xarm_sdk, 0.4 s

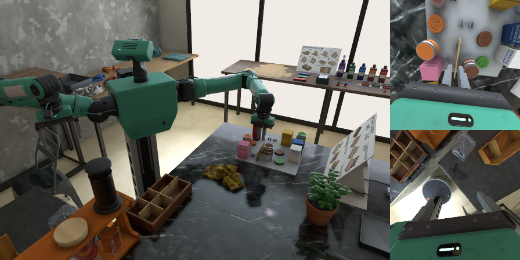R 383 -427 356, 0 0 -100, 0 -100 0, 110. L 477 478 127, 0 -1 -100, 88 48 0, 15. Base. Camera 1383 -400 863, -77 41 -49, 49 87 -3
right.set_servo_cartesian([383.5, -427.4, 355.8, -179.9, 0.1, 0.0])
right.set_gripper_position(850)
left.set_servo_cartesian([476.6, 477.8, 127.5, -179.7, 0.7, 118.6])
left.set_gripper_position(114)
base.move(0.0, 0.0, 0.0)

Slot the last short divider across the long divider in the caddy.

right.set_servo_cartesian([383.7, -427.6, 355.7, -180.0, 0.1, 0.0])
left.set_servo_cartesian([474.2, 495.8, 127.7, -179.7, 0.4, 121.3])
base.move(0.0, -0.1, 0.0)
